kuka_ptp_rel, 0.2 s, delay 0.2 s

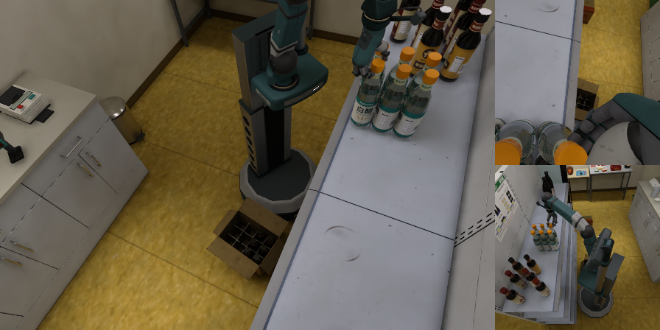R joints 3 8 63 109 91, 481 10 1493, 4 60 -80, -6 -80 -60, 34, tips 15 21 124, 21 70 125, 4 69 125. Torso joints 759. Base. Camera 900 -599 2104, -49 21 -85, 53 84 -10

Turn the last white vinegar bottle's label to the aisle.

PTP_REL {A1 -0.01, A2 0.07, A3 -0.09, A4 0.01, A5 0.01}
GRIP(19.0)
